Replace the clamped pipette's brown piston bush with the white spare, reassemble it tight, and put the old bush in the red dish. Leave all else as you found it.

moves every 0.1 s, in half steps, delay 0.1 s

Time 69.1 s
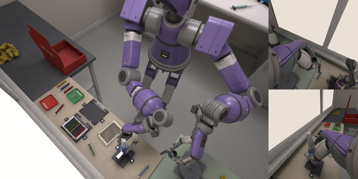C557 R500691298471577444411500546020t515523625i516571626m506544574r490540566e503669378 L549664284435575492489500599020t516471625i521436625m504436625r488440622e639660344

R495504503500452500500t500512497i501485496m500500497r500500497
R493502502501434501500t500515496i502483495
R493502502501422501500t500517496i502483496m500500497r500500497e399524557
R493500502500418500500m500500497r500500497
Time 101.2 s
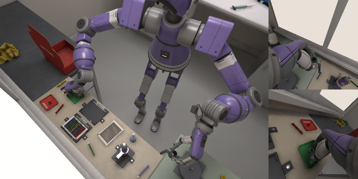C557 R417729385499600496401500513013t515527624i515567625m506543574r490540566e439653454 L549664284435575492489500599020t515471624i521435625m504436625r488440622e639660344

Rt500504500
Rt500504500i500496500
Rt500504500i500496500
Rt500504500i500496500
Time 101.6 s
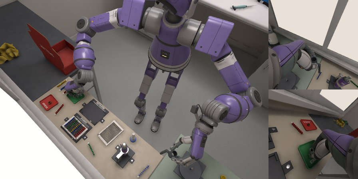C557 R417729385499600496401500513008t515531624i515564625m506543574r490540566e439653454 L549664284435575492489500599020t515471624i521435625m504436625r488440622e639660344

Rt500502499i500498499
Rt500506498i501494498m500500498r500501498
R501498501m500500497r500500497
R500494500t500507498i501494498m500500497r500500497
